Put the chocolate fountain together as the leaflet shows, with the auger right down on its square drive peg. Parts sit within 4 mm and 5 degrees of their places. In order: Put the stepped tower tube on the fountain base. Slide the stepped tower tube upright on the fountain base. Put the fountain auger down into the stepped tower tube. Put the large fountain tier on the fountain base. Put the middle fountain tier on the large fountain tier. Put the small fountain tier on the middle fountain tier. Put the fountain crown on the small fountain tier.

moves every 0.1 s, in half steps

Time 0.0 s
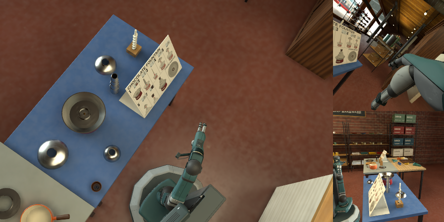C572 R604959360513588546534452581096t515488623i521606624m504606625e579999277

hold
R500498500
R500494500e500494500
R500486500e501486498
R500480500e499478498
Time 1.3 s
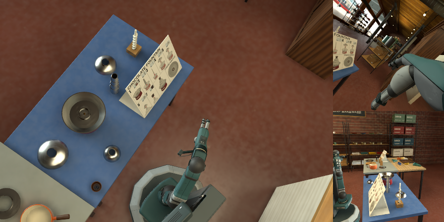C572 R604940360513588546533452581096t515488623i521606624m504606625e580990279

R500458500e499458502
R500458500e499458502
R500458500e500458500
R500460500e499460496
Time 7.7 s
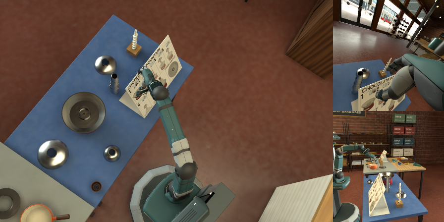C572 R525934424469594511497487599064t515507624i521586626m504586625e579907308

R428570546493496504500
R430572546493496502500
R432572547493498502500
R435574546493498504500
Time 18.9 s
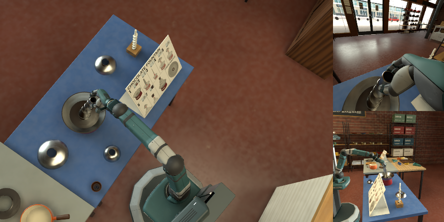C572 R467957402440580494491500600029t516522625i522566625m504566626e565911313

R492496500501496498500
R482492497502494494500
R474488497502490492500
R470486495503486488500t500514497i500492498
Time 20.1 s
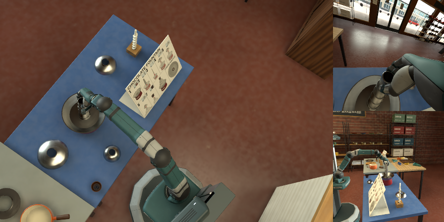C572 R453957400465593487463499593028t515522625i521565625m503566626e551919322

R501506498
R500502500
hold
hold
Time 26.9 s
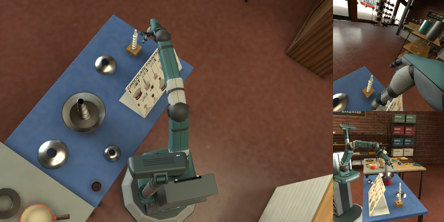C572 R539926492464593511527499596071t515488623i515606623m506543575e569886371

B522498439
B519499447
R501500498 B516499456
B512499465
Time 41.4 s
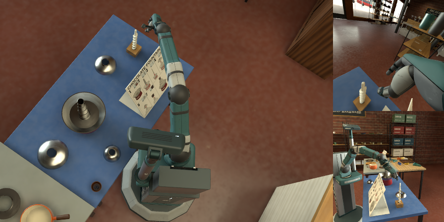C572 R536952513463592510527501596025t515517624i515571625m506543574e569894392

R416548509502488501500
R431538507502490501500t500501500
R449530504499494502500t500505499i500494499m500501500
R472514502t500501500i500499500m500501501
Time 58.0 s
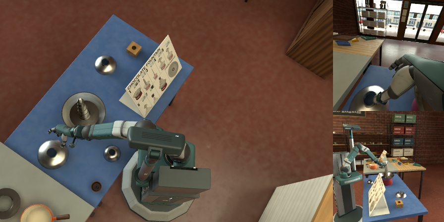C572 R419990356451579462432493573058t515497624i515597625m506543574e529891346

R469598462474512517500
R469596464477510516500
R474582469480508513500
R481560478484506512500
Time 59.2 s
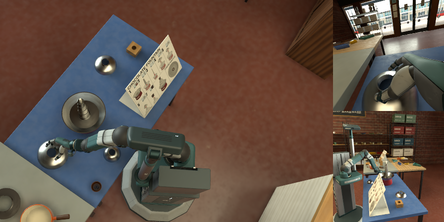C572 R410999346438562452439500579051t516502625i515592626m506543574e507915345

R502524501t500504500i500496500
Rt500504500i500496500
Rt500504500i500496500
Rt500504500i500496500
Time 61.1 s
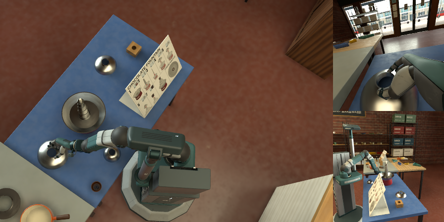C572 R411999346438562452439500579033t515513624i515579625m506543567e506917345

Rm500500497
hold
R500498500
R500486500m500501498
R499472502
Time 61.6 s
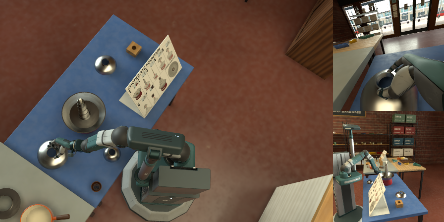C572 R410999346438562452439500579034t515513624i515579625m506544564e506916345

R503450505
R506430508498502499500
R510412515498504499500
R514402523500504500500
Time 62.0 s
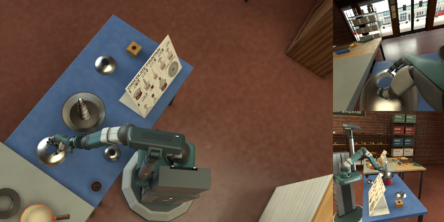C572 R412999348437562453440500580034t515513624i515579625m506544563e514906345

R517400526500504500500
R521400529500506500500
R523402534500506500500
R523402534500506500500
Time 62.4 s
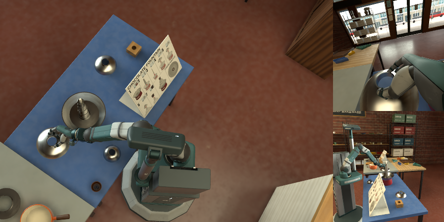C572 R417984356435561456444500583034t515513624i515579625m506544563e527892346

R523404534500506500500
R525404536500506500500
R527404535500506500500
R527404535500508500500
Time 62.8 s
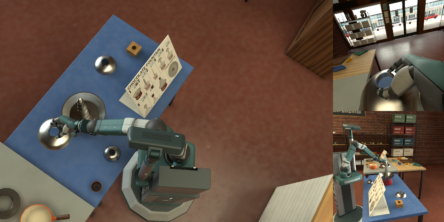C572 R422963364432561459449500586034t515513624i515579625m506544563e542883346

R529404536500508500500
R529404536500508500500
R531406536500508500500
R534408539500508500500
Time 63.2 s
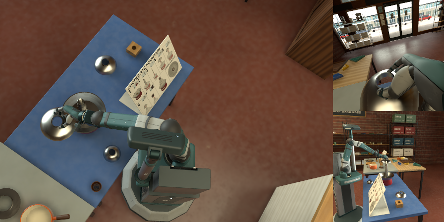C572 R429942372430561463454500589034t515513624i515579625m506544563e556877344

R538412547500510500500
R543420552500512500500
R553438561500514500500
R561460568501516498500
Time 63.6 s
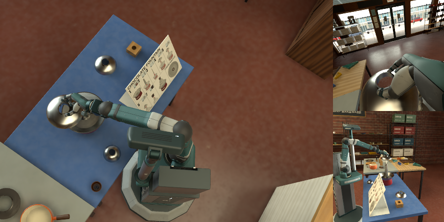C572 R439927384427561470463500593034t515513624i515579625m506544563e568874342

R569486572501518498500
R569506572502518501500
R559516561502516501500
R545518546500512500500
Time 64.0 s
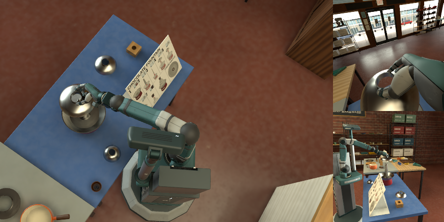C572 R452928397424561480474500597034t515513624i515579625m506544563e575874340

R526512526
R509504511500502500500
hold
hold
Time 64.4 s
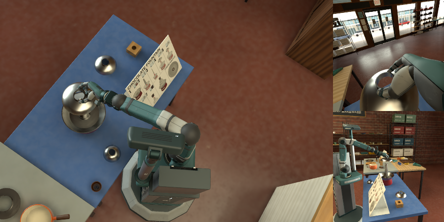C572 R454929399423561481476500597034t515513624i515579625m506544563e576874340

hold
hold
R500524500
R498550499
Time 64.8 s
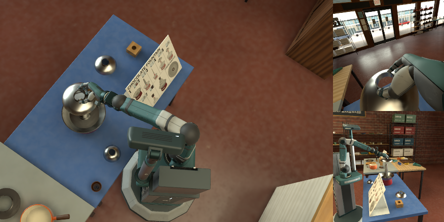C572 R454933399423561481476500597034t515513624i515579625m506544563e576874340

R498572499
R498586499
R500594500
R500596500
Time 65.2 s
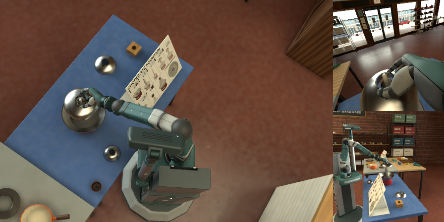C572 R453952399423561481476500597034t515513624i515579625m506544563e568874344

R502594501
R502590501
R502576501
R502560501
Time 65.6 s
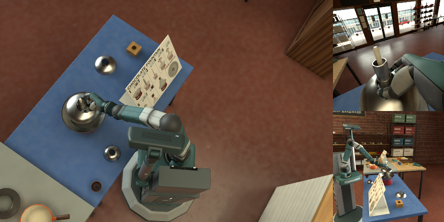C572 R454970399423561481476500597034t515513624i515579625m506544563e557877350

R502548501
R500546500
R500548500
R502550501
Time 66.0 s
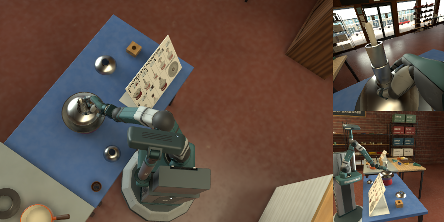C572 R453979399423561481476500597034t515513624i515579625m506544563e550881355

R502542501
R500530500
R500514500
R502504501t500514498i502486498m500501499
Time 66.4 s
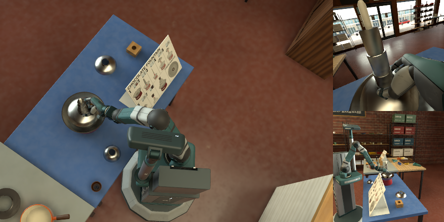C572 R454986399423561481476500597034t515513624i515579625m506545563e545883357

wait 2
R500500500t500511499i501490499
R500502500t500504500i500497500
Rt500499500i500501500
Rt500497500i500503500
Rt500495500i500505500
Rt500486500i500515500m500499505
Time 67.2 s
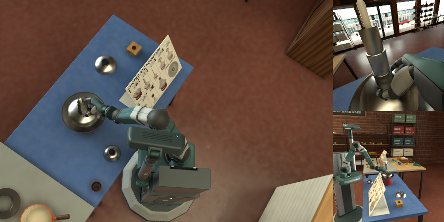C572 R454987399423561481476500597039t515510624i515582626m506545562e545884358

Rt500489500i500512500m500499506
Rt500494500m500500506
R504498501i500501500m500500506
R527492506500504500500t500501500m500499505
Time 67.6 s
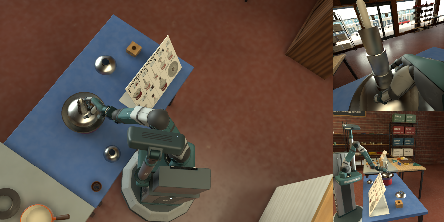C572 R454987399423561481476500597055t515499625i515594626m506544569e545884358

R554484516501508498500m500499504
R569474535503510490500
R570472554508508481500
R558474573510506474500m500500501
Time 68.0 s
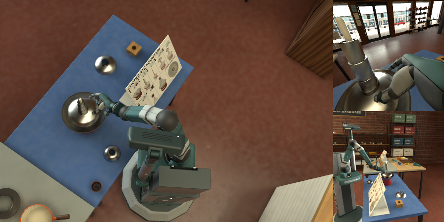C572 R467982407427567488482499598053t515500625i515594626m506543574e555879355

R543478590510502467500
R527486600509498463500
R515496604507494462500
R506512608508490465500
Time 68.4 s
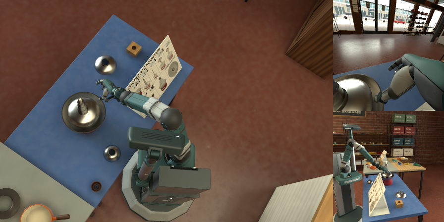C572 R474980427446584491480498598053t515500625i515594626m506543574e558879359

R499526610507488469500
R500538608508488471500
R503546605510486474500
R506550602509484476500
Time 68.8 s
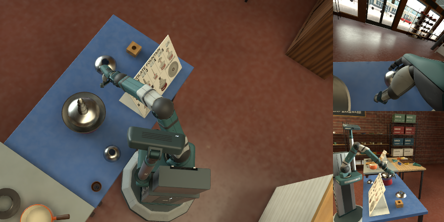C572 R474988449468594492470498595053t515500625i515594626m506543574e549888373

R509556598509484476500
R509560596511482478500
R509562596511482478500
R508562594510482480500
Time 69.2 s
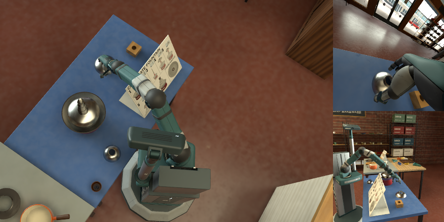C572 R476999470486599495457499590053t515500625i515594626m506543574e543902389

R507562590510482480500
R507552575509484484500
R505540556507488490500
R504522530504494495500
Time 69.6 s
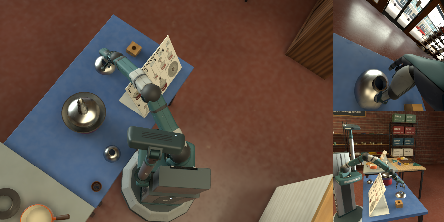C572 R478999487499600499447500584053t515500625i515594626m506543574e539917400

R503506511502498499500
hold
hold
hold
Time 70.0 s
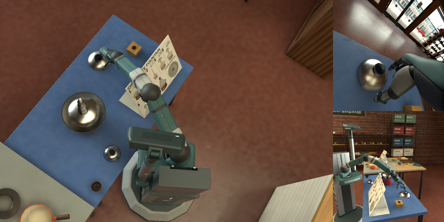C572 R478999488500600500446500584053t515500625i515594626m506543574e539918401

hold
hold
R488498505506490495500
R478496510510478488500
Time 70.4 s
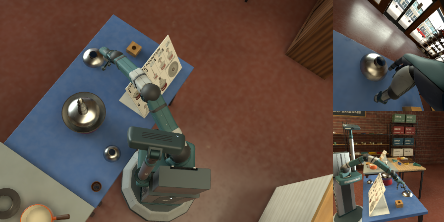C572 R477999489501600502443499582053t515500625i515594626m506543574e539919401

R476496512512474487500
R476498512514474487500
R473500513514474487500
R472504511514474487500
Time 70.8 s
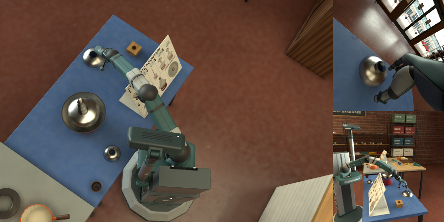C572 R472999492510599512428498569053t515500625i515594626m506543574e536924402

R472504511514474487500
R474502511514476487500
R472502511514476489500
R472504509514478489500
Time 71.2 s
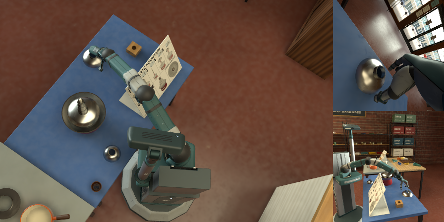C572 R467999494515596523417499556053t515500625i515594626m506543574e533930402

R482502505510486495500
hold
hold
R500500500500500500500
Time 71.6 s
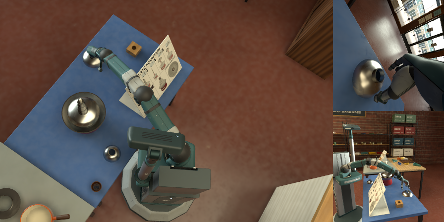C572 R464999496516594530413500549053t515500625i515594626m506543574e532932402

hold
hold
R502490499e500490500
R502474501e500476500
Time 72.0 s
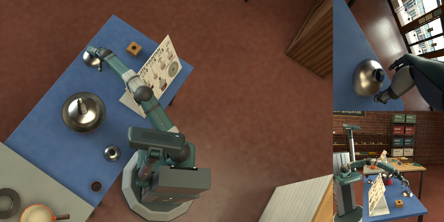C572 R464999496516594530413500549053t515500625i515594626m506543574e532931402

R500458500e500462500
R500450500e500454500
R500450500e500454500
R500456500e500458500
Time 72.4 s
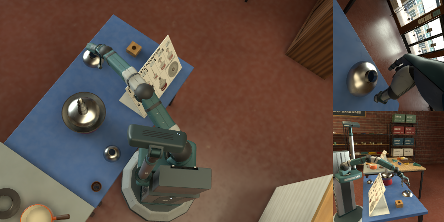C572 R464999496516594530413500549053t515500625i515594626m506543574e532922402

R500460500e500460500
R500460500e500460500
R500464500e499462502
R500480500e499474502
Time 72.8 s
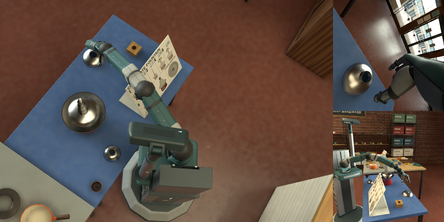C572 R464994496516594530413500549053t515500625i515594626m506543574e532913402

hold
hold
hold
hold
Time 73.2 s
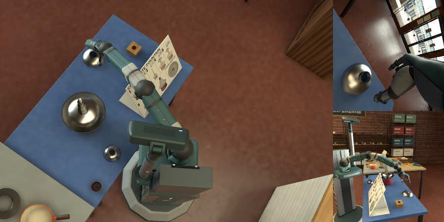C572 R464993496516594530413500549053t515500625i515594626m506543574e532912402

hold
B505500506
B518500520
B534501538
